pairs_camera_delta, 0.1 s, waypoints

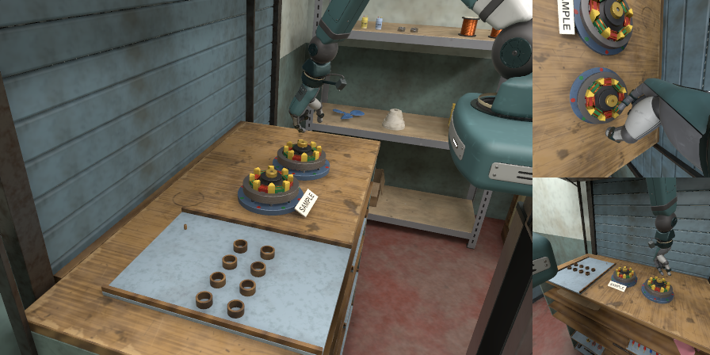R 132 -158 1254, 37 52 77, -86 51 7, 26, tips 15 18 124, 15 76 126, 6 44 74. Base. Camera 571, 3 -89 -46

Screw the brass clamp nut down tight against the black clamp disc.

position x=-10 y=-7 z=+5 rotation rx=+0.0 ry=-32.5 rz=-32.3 thumb thumb_x=+0 thumb_y=+0 thumb_z=+0 index index_x=+0 index_y=+0 index_z=+0 middle middle_x=+0 middle_y=+0 middle_z=+0 | base forward=+0 left=+0 turn_left=+0.0
